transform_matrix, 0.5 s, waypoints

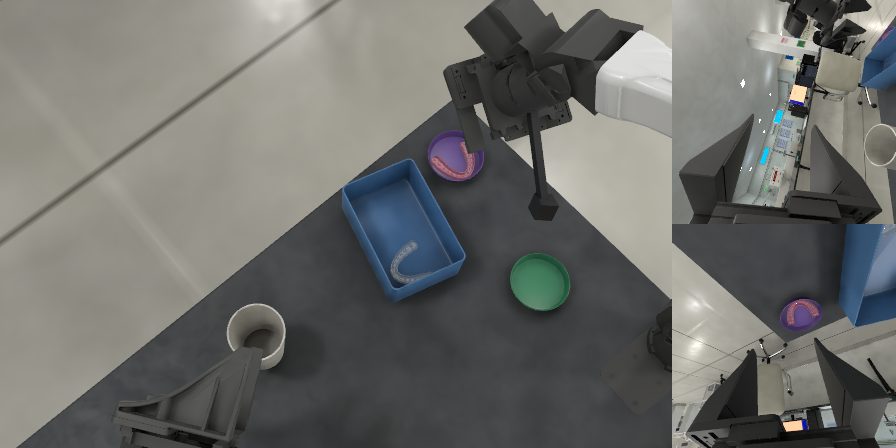R 381 -270 897, 37 -12 -92, 31 95 0, 75. L 312 136 1037, 62 -76 20, 15 -14 -98, 75. Camera 155 159 1752, 28 -22 -93, -61 -79 0
right matrix: -0.877 0.311 0.366 0.381 0.288 0.951 -0.116 -0.270 -0.384 0.003 -0.923 0.897; gripper: 0.075
left matrix: -0.770 0.151 0.620 0.312 -0.637 -0.136 -0.759 0.136 -0.030 -0.979 0.201 1.037; gripper: 0.075

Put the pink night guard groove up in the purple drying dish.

done
